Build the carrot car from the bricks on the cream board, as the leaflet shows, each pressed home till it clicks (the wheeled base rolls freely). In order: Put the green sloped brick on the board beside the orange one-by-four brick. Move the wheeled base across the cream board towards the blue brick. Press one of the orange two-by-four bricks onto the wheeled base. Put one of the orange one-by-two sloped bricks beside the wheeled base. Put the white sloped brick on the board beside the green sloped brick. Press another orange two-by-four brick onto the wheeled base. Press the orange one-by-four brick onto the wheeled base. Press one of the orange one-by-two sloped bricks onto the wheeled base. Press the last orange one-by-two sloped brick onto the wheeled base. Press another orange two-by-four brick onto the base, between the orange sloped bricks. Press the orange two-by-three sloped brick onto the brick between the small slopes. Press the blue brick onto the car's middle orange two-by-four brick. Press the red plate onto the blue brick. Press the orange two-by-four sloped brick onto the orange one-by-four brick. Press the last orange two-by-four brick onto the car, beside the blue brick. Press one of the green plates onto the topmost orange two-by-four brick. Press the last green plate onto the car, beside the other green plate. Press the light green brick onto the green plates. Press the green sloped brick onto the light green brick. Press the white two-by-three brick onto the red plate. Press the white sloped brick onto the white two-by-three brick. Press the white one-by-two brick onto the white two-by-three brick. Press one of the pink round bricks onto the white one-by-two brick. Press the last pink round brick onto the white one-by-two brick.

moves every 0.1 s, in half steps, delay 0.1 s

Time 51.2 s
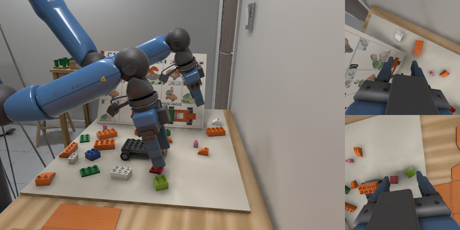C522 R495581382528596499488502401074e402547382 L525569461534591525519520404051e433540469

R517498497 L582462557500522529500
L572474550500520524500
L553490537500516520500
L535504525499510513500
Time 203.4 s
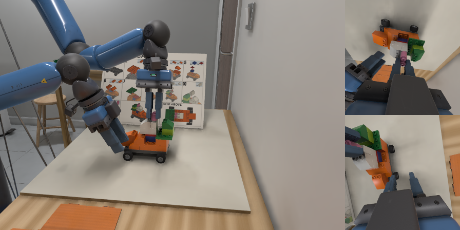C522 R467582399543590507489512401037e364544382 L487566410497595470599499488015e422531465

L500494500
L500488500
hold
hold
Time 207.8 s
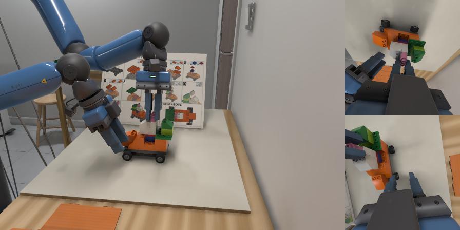C522 R467582398543590507489512401037e364544382 L487567410497595470599500487015e421532465

hold
hold
R502500501
hold
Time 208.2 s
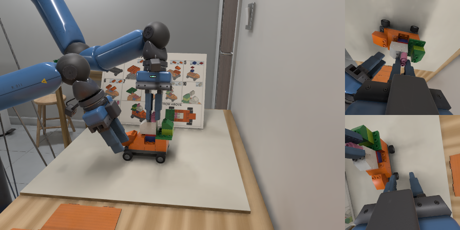C522 R467582398543590507489512401037e364544382 L487567410497595470599500487015e421532465

L499508502
L499506502
L499504502502500501510
L499504502502500501507
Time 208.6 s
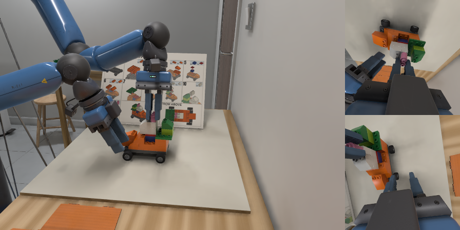C522 R467582399543590507489512401037e364544382 L487567410497595470599500487015e421532465

hold
hold
R500490500500500500522 L501494503500500500500
R500468500 L501474503
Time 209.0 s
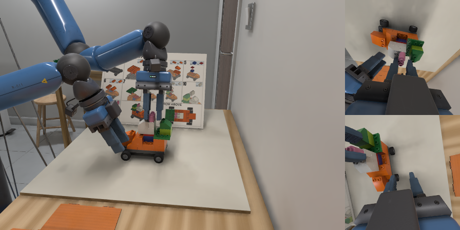C522 R467582399542590507489512401037e364544382 L487567411496596471599500487022e421532465

R503444499 L504448500
R504424495 L510430498
R508412488 L527426493
R511404481 L554436487
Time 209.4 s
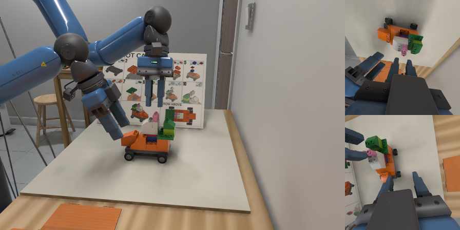C522 R467569398543590507489512401059e368544383 L489555411497595470599500488022e424530463

R516408474500500500500 L571454484500500500538
R523424469 L573474485
R524444467 L563490487500500500500
R520462472 L548496491
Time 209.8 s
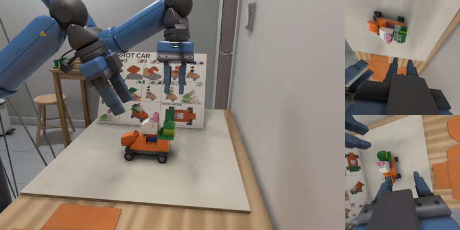C522 R471550392543590507489513401059e378542383 L503547407496595471599500487034e437519458

R512476479 L529498494
R505488489 L512498497
hold
hold
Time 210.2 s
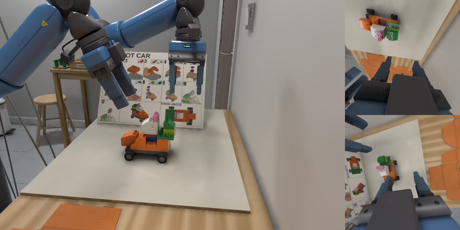C522 R474546388543590507489513401059e384540382 L509547406496595471599500487060e442513457

hold
hold
hold
hold
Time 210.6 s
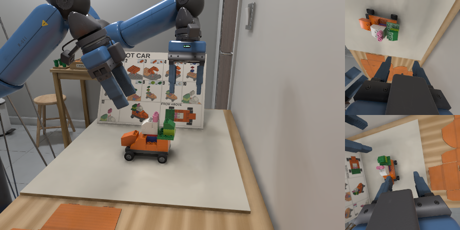C522 R474546388543590507489513401059e384540382 L509547406496595471599500487060e442513457

hold
hold
hold
R500500500
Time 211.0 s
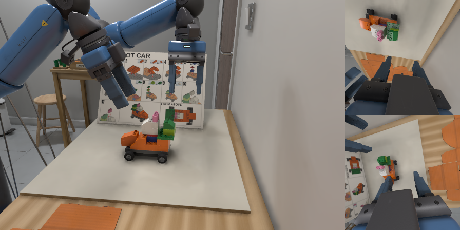C522 R474546388543590507489513401059e384540382 L509547406496595471599500487060e442513457

done
